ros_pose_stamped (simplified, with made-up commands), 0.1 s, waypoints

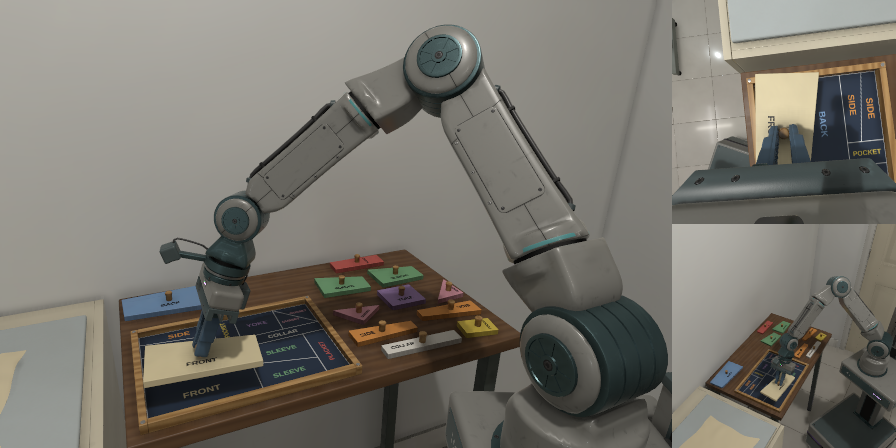R 551 -205 89, 32 13 -94, 39 -92 0, 14. Base. Camera 340 449 554, 0 -93 -36, -100 -1 2
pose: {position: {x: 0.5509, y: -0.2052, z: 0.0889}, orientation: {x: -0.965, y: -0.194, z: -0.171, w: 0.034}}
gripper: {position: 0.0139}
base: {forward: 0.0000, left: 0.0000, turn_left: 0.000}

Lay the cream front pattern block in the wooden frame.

pose: {position: {x: 0.5510, y: -0.1978, z: 0.0809}, orientation: {x: -0.957, y: -0.231, z: -0.170, w: 0.041}}
gripper: {position: 0.0000}
